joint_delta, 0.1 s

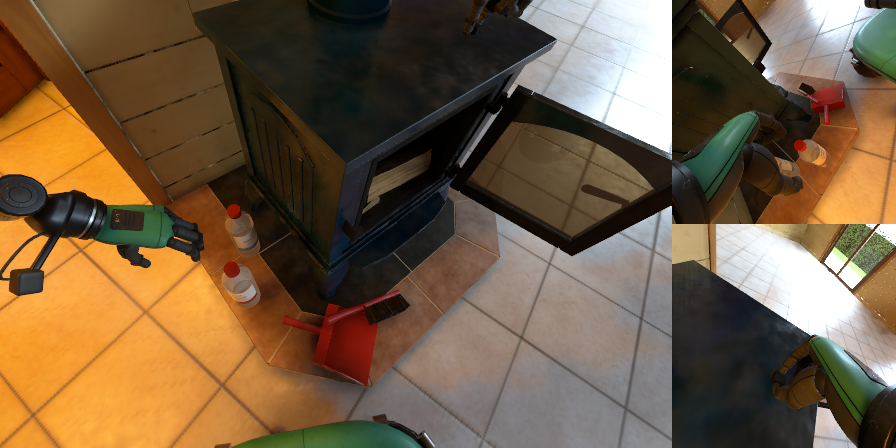R joints 122 38 -87 57 -125 77 -99, 813 -361 721, 13 9 -99, 55 -84 0, 7, tips 15 30 124, 16 60 125, 6 44 68, -10 40 60, -21 40 55. L joints 64 57 -55 93 97 -59 -68, 543 208 456, 0 0 -100, -9 100 0, 70, tips 15 -4 124, 21 -89 125, 4 -89 125, -12 -90 122, -26 -88 109. Torso joints 13. Camera 297 -15 977, 48 -14 -87, -15 -99 8

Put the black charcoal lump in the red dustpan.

R513529500585491583603493t501509498i501490497m500500497r500500497l500500498 L500500500499500500500500t500501500i500500500m500500500r500501500l499496499
